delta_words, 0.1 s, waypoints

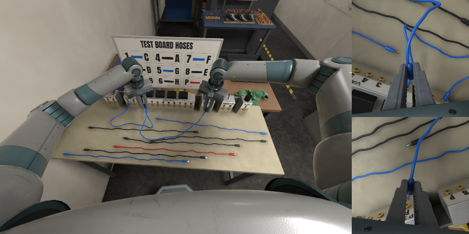R 178 598 456, 0 100 0, -83 -1 55, 12. L -184 601 479, 0 100 0, -90 0 -44, 12. Base. Head -5 56. Camera 763, 0 83 56, 100 0 0

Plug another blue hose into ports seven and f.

R right 32 down 5 away 3 ccw 19 close 12 L right 132 down 5 near 5 cw 19 close 12 B500500500 E502499
